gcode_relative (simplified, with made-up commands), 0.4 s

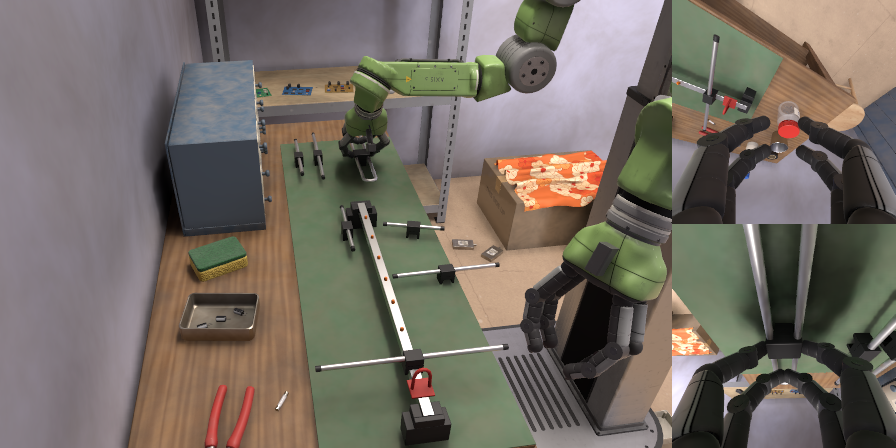R 440 -332 49, 0 -51 -86, 100 0 0, 31, tips 18 -23 145, 18 24 145, -18 5 145, -18 -5 145. L 360 465 209, 37 20 -91, -48 88 0, 30, tips 19 23 147, 18 -23 146, -18 -22 146, -18 22 146. Base. Camera 660 844 683, -11 -80 -58, -99 14 -1

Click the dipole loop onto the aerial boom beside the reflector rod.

T1 G91 G1 X0.2 Y1.7 Z7.7 A0.0 B0.0 C0.3 S16.1
T1 M100 (thumb) 0.0 2.6 -0.5
T1 M100 (index) 0.0 -2.7 -3.5
T1 M100 (middle) 0.0 -1.6 -2.6
T1 M100 (ring) 0.0 1.6 -2.6
T2 G91 G1 X0.0 Y0.0 Z0.0 A0.0 B0.0 C0.0 S30.3
